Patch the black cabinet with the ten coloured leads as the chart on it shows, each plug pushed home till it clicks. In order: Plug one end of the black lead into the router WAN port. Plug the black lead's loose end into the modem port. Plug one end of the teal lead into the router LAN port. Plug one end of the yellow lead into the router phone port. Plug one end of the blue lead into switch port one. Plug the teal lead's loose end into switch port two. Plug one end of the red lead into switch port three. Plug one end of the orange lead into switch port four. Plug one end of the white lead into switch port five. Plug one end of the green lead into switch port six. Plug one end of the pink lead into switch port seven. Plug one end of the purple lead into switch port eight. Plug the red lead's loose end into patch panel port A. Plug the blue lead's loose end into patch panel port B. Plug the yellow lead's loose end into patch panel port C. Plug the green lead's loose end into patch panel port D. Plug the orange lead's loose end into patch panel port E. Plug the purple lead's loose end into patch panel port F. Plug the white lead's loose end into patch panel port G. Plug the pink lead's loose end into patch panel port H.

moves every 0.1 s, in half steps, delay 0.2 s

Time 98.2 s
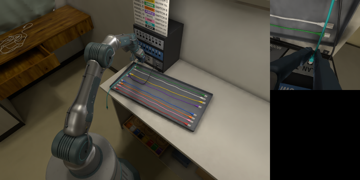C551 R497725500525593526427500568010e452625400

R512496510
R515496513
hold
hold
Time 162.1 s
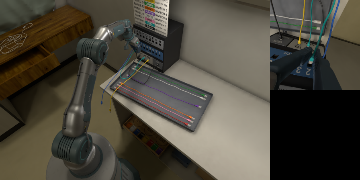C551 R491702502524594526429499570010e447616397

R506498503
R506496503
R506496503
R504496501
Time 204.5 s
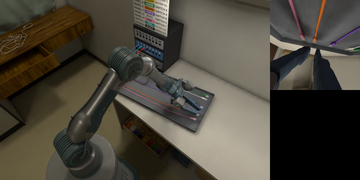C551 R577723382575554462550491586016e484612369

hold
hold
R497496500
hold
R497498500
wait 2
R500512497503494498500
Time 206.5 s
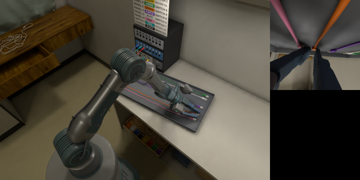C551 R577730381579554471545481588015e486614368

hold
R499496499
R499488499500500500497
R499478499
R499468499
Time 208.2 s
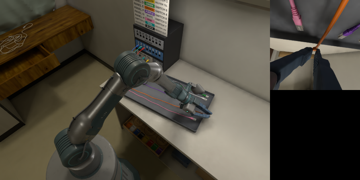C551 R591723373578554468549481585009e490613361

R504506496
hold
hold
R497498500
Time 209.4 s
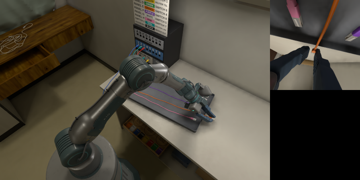C551 R594727371563567461556495582018e494617361

R491506504510498527500
R492506506514496527500
R490506507515496526500
R490506507516494525500
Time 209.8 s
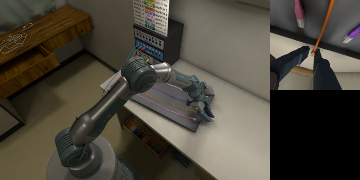C551 R592729372549580464557502582018e496617358

R489506509520492523500
R493504507520492521500
R494500506514494512500
hold
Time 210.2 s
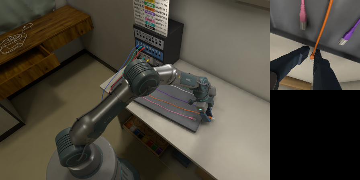C551 R591731374534591476553502585018e498617354

hold
hold
hold
R495500499497502495500
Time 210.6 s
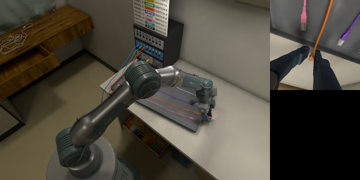C551 R591732374530594483550500586018e499617352

R495502499495502491482
hold
R497496499
hold
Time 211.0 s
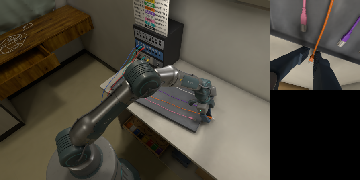C551 R590732374532593481551500586018e498616353

hold
hold
R497494499
R496474500
R496450500
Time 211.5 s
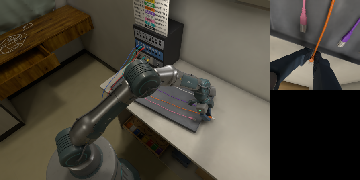C551 R590732374533592481551500586010e498616353

R494432501499500498500
R491424505499498498500
R482410513498494497500
R476398519497492495500
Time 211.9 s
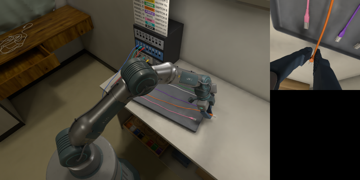C551 R590724374534592481551499586010e495612352

R470394524499492494500
R465398528500492496500
R463400529500492496500
R462398531499490494500
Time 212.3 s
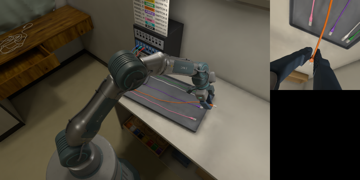C551 R586704378538591481547499588010e485601350

R459400529501490493500
R457400530501490493500
R457402526501490493500
R454402525501490493500
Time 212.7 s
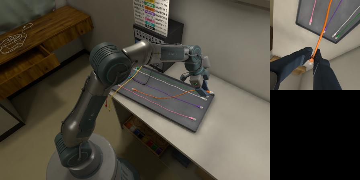C551 R578683385543589484540497592010e473591348

R452402520501490493500
R449402518501490493500
R449404518503492490500
R446404516503492490500
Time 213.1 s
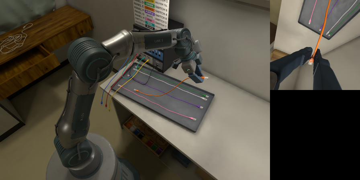C551 R569662390549586489533494594010e460583343

R443406514504490492500
R441408513504488492500
R436410511503488490500
R434412511503490491500
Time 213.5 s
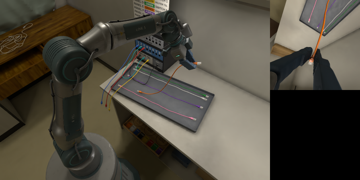C551 R558642394556583494526490596010e448577337

R428416512504488493500
R424420512504486493500
R418428512502484493500
R412436512501484496500
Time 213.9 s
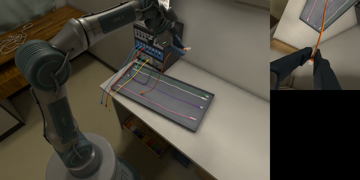C551 R544624397561579501516486598010e435573329

R407446507499482496500
R402452501499482496500
R398458494501480496500
R398462493502480498500
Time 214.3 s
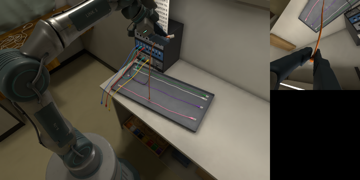C551 R525610399564576509503485599010e424572319

R397464492502478498500
R395468493502476498500
R394472493502474496500
R394478496500472496500
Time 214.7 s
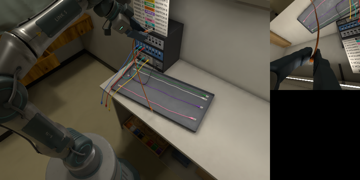C551 R504601399565573519488484598010e416572304

R392484503500468498500
R390488509498466498500
R391496517496466499500
R392506527494464499500
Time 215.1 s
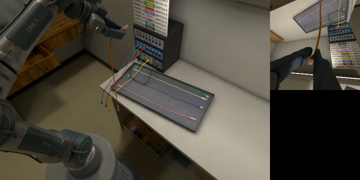C551 R481597398562571533468485593010e414576289

R394518535490464499500
R397528535486464498500
R401536539484466496500
R410538537483470496500
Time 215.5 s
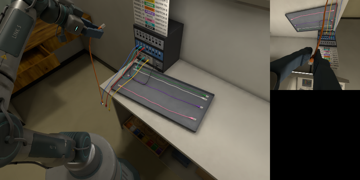C551 R458597403555571545445490583010e422577282

R440526525488480499500
hold
hold
hold
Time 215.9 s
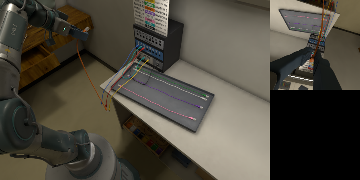C551 R441604410548574547430500571010e428576287

hold
hold
hold
R500500500
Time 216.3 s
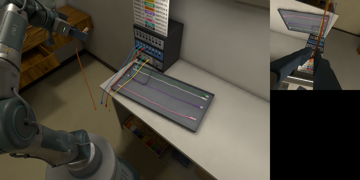C551 R440604410547575547429500570010e428576287

hold
hold
hold
hold
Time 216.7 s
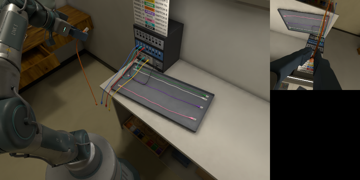C551 R440605410547575547429500570010e428576288

hold
hold
hold
R500544500493496501500
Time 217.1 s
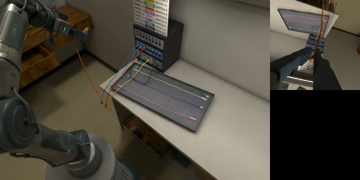C551 R440605410547575547429500570010e428576288

R501592501483492503500
R506614506479490507500
R509610510478492509500
R518604516481496511500
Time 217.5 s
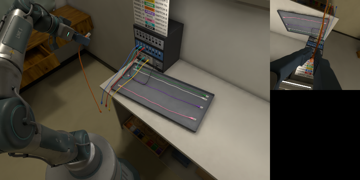C551 R441614410545578544427503568010e427575288

R528598526483498511500
R542584541486502511500
R555570554489508509500
R561560561493510508500
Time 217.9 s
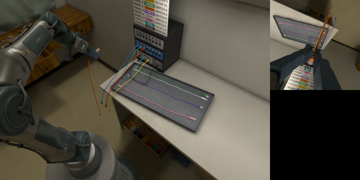C551 R445637414537586534424507565010e423573297

R562554566496508508500
R560548573498506507500
R559546576500504506500
R559542579503502506500
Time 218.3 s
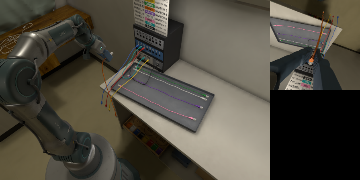C551 R457652427532591526427506568010e422571318

R557538581504502504500
R556538585506502503500
R554540584506502503500
R552544584506500503500
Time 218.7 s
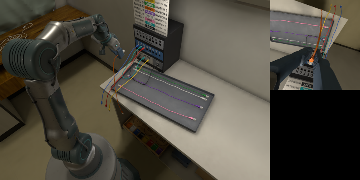C551 R470662444528593525429503570010e428574339

R545550582
R541558578504498501500
R538566575
R537570571501498501500
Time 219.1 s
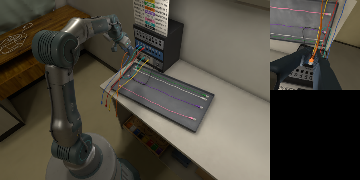C551 R481673462526593527429499571010e436582358

R534574568
R534572565500498500500
R532566561
R531552548503498500500
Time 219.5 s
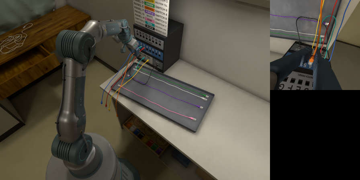C551 R490689477524593527429498570010e443594376

R525538531
R515516516
R504502504
R500496500
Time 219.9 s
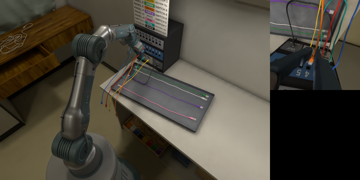C551 R496702488523593527428498569010e449605387

hold
hold
hold
hold
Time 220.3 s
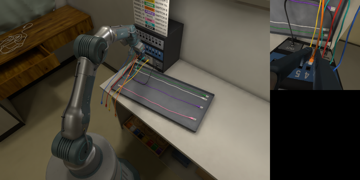C551 R497703489524593528428498569010e449606388

R500494494
hold
hold
hold
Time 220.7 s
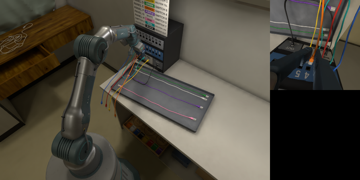C551 R497703489524593528428498569010e449606388

R511496509497500500500
R521496519
R521498519499500501500
R515496513
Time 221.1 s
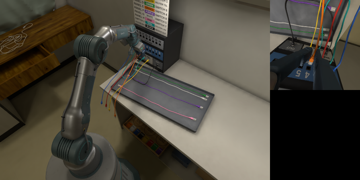C551 R498702489524593527428498569010e450607388

R510494507
R507496507
R506496506
R507496504
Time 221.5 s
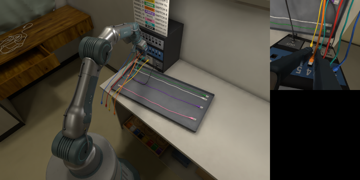C551 R502702493523594526428498569010e452612391

R506498503
R508498503
R506498500500500500500
hold
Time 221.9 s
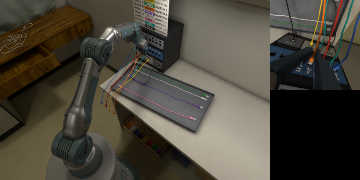C551 R503702494523594526428498569010e453613392

hold
hold
R506496503
R510496507
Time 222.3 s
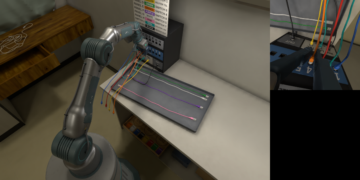C551 R503702495523594526428499569010e453614393

R515496510
R517494512
hold
R510494504
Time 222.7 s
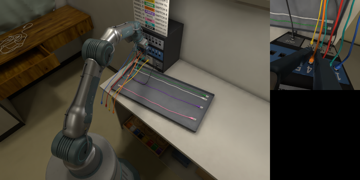C551 R504703496523594525428499569010e454616394

hold
hold
R514494509
R517494512
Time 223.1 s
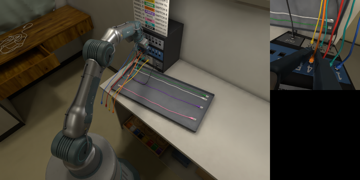C551 R504703496523594525428499569010e454617394

hold
R515494510
R507494504
R500494497
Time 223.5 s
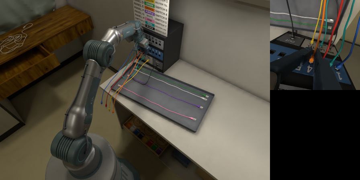C551 R504703496522594525428499569010e455618395

R500494494
hold
hold
R501494496
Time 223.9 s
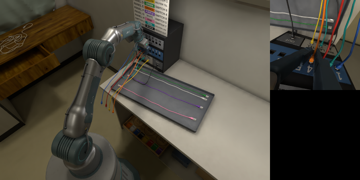C551 R504703496523594525428499569009e454616394

R501496496500500500510
R500496497500500500505
hold
hold
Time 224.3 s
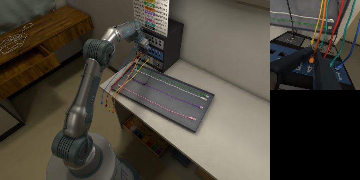C551 R504703496523594525428499569011e454616394

hold
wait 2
R497496494
R495496491
R490496490
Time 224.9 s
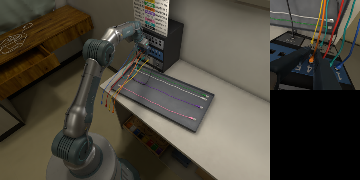C551 R504703496523594525428499569015e454616394

R490498487
R495498489
R500496492
hold
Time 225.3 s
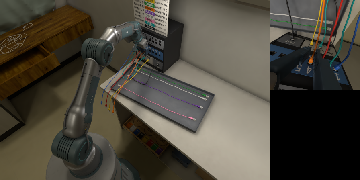C551 R503703495523594525428499569015e453614393

hold
R500498497500500500485
hold
hold
hold
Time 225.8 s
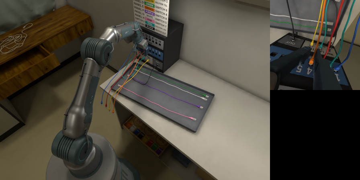C551 R503703494523594525428499569015e453613392

hold
hold
hold
hold
